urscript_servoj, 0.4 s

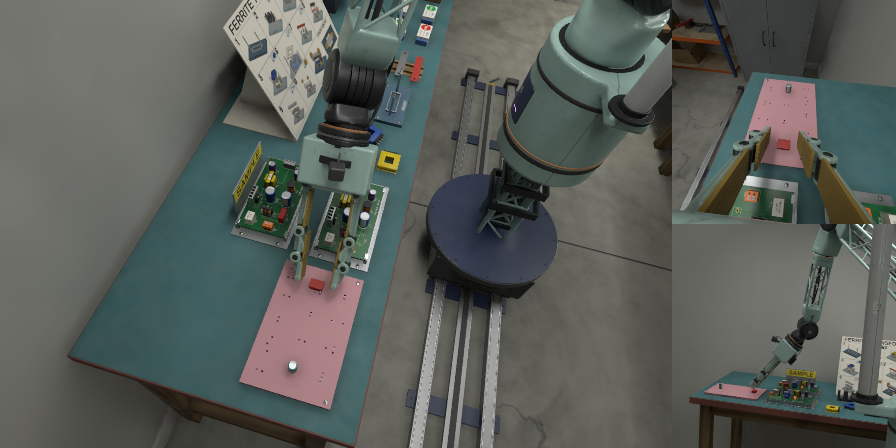R joints -45 50 116 113 32 25, 498 690 59, -5 63 -78, 100 2 -5, 53. Torso joints 158. Base. Camera 418 1045 772, 9 -54 -84, -96 -28 7
servoj([-0.7770, 0.8703, 2.0284, 1.9652, 0.5530, 0.4417])
rq_move(178)
set_torso([0.158])
set_base([0.000, 0.000, 0.0000])

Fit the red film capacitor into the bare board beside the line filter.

servoj([-0.6956, 0.9624, 2.1149, 2.1634, 0.9255, 0.1234])
set_base([0.000, 0.000, 0.0003])
